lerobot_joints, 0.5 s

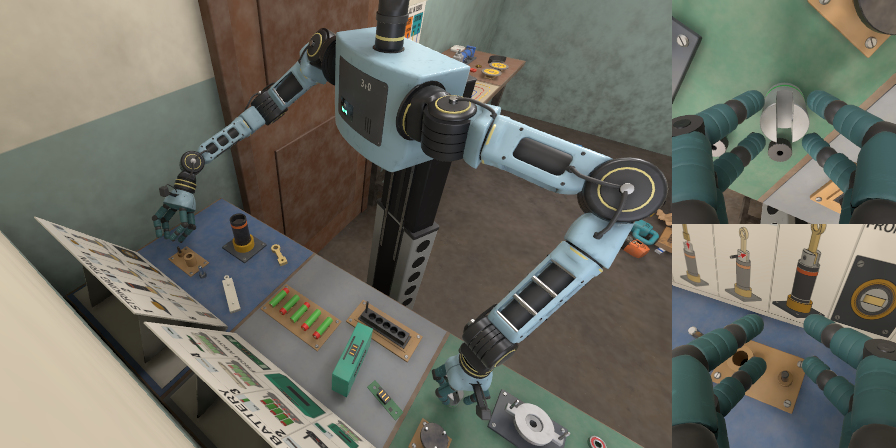R joints 30 37 -44 70 -91 34 -142, 610 -192 961, 55 56 -62, 71 -70 0, 28, tips 19 -22 131, 19 22 131, -19 23 131, -19 -22 131. L joints 82 116 -135 108 -108 40 -29, 157 521 908, 0 0 -100, 87 -49 0, 29, tips 19 24 131, 19 -22 131, -19 -23 131, -19 23 131. Torso joints 886. Base. Camera 537 637 1675, -36 -63 -69, -88 48 2
{"right_j1.pos": 30.4, "right_j2.pos": 37.5, "right_j3.pos": -43.7, "right_j4.pos": 69.6, "right_j5.pos": -91.3, "right_j6.pos": 34.4, "right_j7.pos": -142.2, "right_grip.pos": 25, "right_thumb_x.pos": 18.9, "right_thumb_y.pos": -22.0, "right_thumb_z.pos": 131.1, "right_index_x.pos": 18.6, "right_index_y.pos": 21.8, "right_index_z.pos": 130.9, "right_middle_x.pos": -18.6, "right_middle_y.pos": 22.5, "right_middle_z.pos": 131.1, "right_ring_x.pos": -18.6, "right_ring_y.pos": -22.2, "right_ring_z.pos": 130.9, "left_j1.pos": 81.8, "left_j2.pos": 115.5, "left_j3.pos": -135.1, "left_j4.pos": 108.5, "left_j5.pos": -107.7, "left_j6.pos": 39.5, "left_j7.pos": -29.5, "left_grip.pos": 26, "left_thumb_x.pos": 18.9, "left_thumb_y.pos": 23.9, "left_thumb_z.pos": 131.0, "left_index_x.pos": 18.6, "left_index_y.pos": -21.7, "left_index_z.pos": 130.8, "left_middle_x.pos": -18.6, "left_middle_y.pos": -22.6, "left_middle_z.pos": 130.6, "left_ring_x.pos": -18.6, "left_ring_y.pos": 22.6, "left_ring_z.pos": 130.7, "t1.pos": 886.0, "forward.pos": 0.0, "left.pos": 0.0, "turn_left.pos": 0.0}

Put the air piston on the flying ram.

{"right_j1.pos": 30.3, "right_j2.pos": 37.5, "right_j3.pos": -43.7, "right_j4.pos": 69.7, "right_j5.pos": -91.3, "right_j6.pos": 34.3, "right_j7.pos": -142.2, "right_grip.pos": 24, "right_thumb_x.pos": 19.0, "right_thumb_y.pos": -21.9, "right_thumb_z.pos": 131.1, "right_index_x.pos": 18.6, "right_index_y.pos": 22.4, "right_index_z.pos": 131.0, "right_middle_x.pos": -18.6, "right_middle_y.pos": 22.8, "right_middle_z.pos": 131.1, "right_ring_x.pos": -18.6, "right_ring_y.pos": -22.9, "right_ring_z.pos": 131.0, "left_j1.pos": 80.6, "left_j2.pos": 113.3, "left_j3.pos": -136.0, "left_j4.pos": 107.3, "left_j5.pos": -107.4, "left_j6.pos": 37.1, "left_j7.pos": -28.3, "left_grip.pos": 0, "left_thumb_x.pos": 18.5, "left_thumb_y.pos": 7.6, "left_thumb_z.pos": 127.0, "left_index_x.pos": 18.6, "left_index_y.pos": 0.4, "left_index_z.pos": 123.4, "left_middle_x.pos": -18.6, "left_middle_y.pos": -1.4, "left_middle_z.pos": 124.4, "left_ring_x.pos": -18.6, "left_ring_y.pos": 1.0, "left_ring_z.pos": 124.4, "t1.pos": 886.4, "forward.pos": 0.1, "left.pos": -0.1, "turn_left.pos": 0.0}
